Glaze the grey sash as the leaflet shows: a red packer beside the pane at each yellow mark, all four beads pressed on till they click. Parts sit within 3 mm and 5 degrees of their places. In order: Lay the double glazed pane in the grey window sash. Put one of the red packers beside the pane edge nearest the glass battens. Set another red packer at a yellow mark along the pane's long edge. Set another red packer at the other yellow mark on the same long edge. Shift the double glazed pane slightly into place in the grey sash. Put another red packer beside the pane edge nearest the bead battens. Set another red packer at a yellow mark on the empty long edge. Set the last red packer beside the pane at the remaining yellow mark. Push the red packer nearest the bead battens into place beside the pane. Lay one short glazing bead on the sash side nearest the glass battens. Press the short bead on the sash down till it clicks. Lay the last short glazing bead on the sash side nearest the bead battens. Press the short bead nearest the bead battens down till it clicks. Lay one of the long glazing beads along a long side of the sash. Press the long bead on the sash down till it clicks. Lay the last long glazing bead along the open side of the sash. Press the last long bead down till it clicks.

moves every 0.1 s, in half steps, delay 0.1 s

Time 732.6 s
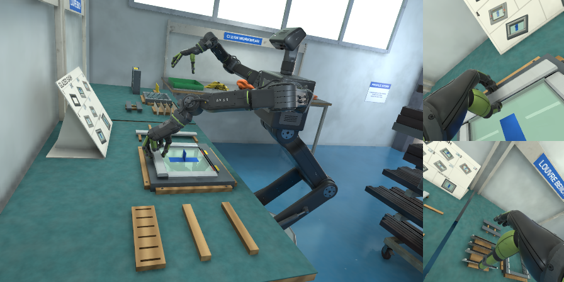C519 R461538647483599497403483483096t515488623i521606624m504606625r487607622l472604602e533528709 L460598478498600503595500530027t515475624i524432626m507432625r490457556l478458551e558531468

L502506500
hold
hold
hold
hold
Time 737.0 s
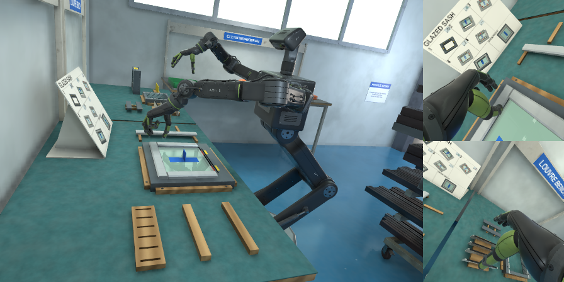C519 R461538647483599497403483483096t515488623i521606624m504606625r487607622l472604602e533528709 L455587507499600503597502476040t515480624i524426626m506425626r490460566l479461560e550530473

L504498578500536502500e479502516
L506498576500536502500
L504496576500536500500
L504498576500536500500
L504498576502536502500
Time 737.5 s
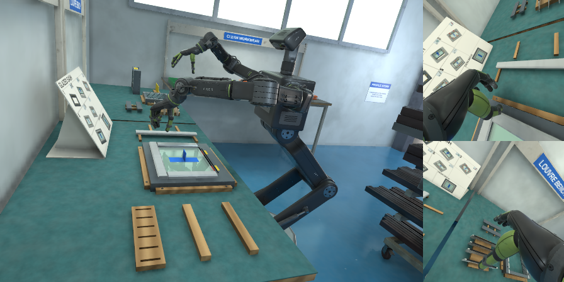C519 R461538647483598497403483483096t515488623i521606624m504606625r487607622l472604602e533528709 L456587529499600502583502444040t515480624i524426626m506425626r490460566l479461560e543532478

L504498576502536502500e466512530
L505502572500536500500e465510534
L505504572500536500500e467512537
L506512568500536500500
L505518562500536502500
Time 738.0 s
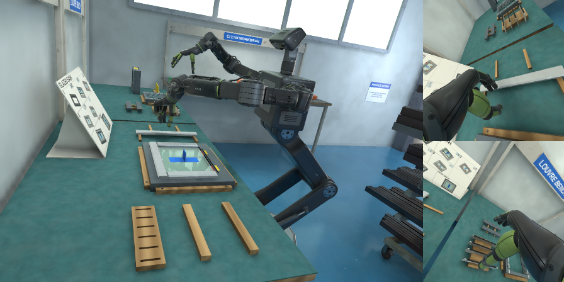C519 R461538647483599497403483483096t515488623i521606624m504606625r487607622l472604602e533528709 L457588547499600502561502421040t515480624i524426626m506425626r490460566l479461560e535534485

L503528558500536502500
L504538554500534502500
L504538543502528500500
L503530527502520500500
L504516513500512500500
